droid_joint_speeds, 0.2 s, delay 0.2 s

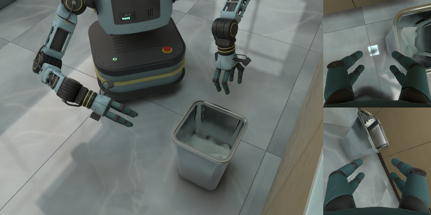R joints 27 38 -18 102 85 -59 -9, 568 -126 334, 46 79 -41, 62 4 79, 62, tips 19 -39 131, 19 39 131, -19 39 131, -19 -39 131. L joints -37 136 31 114 -80 58 -4, 496 264 326, 28 11 -95, 52 -85 6, 62, tips 19 39 131, 19 -39 131, -19 -39 131, -19 39 131. Torso joints 22. Camera 1228 -176 1142, -64 15 -75, 25 97 -2

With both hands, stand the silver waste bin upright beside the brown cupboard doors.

[0.72, -0.49, -0.40, -0.93, 0.00, -0.40, -1.11, 0.44, 0.000, 0.000, 0.000, 0.000, 0.000, 0.000, 0.000, 0.000, 0.000, 0.000, 0.000, 0.000, -0.41, 0.22, 0.34, -0.39, -0.24, 0.11, 0.50, 0.44, 0.000, 0.000, 0.000, 0.000, 0.000, 0.000, 0.000, 0.000, 0.000, 0.000, 0.000, 0.000, 0.002]
